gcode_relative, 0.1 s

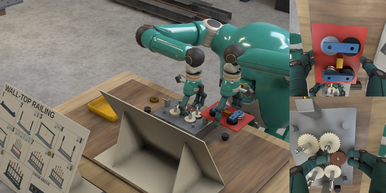R 429 -1 58, 0 1 -100, -99 -15 0, 43, tips 0 -31 129, 12 29 130, -12 29 130. L 434 178 138, 0 1 -100, 99 15 1, 111, tips 0 65 147, 12 -63 147, -12 -64 147. Base. Camera 1591 1067 1082, -56 -65 -52, -76 65 1

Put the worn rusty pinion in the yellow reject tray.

T1 G91 G1 X0.0 Y0.0 Z0.0 A0.0 B0.0 C0.0 S31.3
T2 G91 G1 X0.0 Y0.0 Z0.0 A0.0 B0.0 C0.0 S96.4
